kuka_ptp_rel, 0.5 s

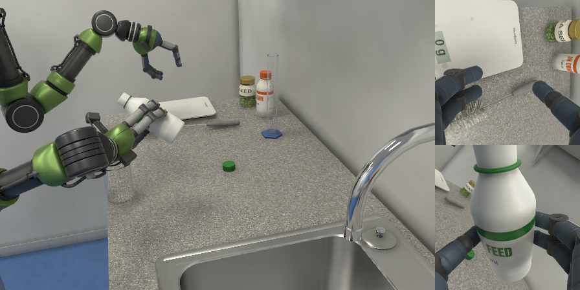R joints 23 -17 132 66 -103 -26, 449 -135 215, 73 68 8, 36 -48 80, 49, tips 0 -34 145, 12 32 146, -12 32 146. L joints 19 -2 134 23 -66 149, 541 326 181, 51 11 -85, 85 -23 47, 55, tips 0 37 145, 12 -35 146, -12 -35 146. Torso joints 681. Camera 405 -1022 604, 18 87 -47, 97 -23 -5

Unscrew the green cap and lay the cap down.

R: PTP_REL {A1 -1.63, A2 -0.18, A3 -8.61, A4 -3.99, A5 0.02, A6 -13.40}
R: GRIP(33.6)
L: PTP_REL {A1 12.66, A2 1.77, A3 -0.55, A4 1.20, A5 1.46, A6 -0.85}
L: GRIP(55.2)
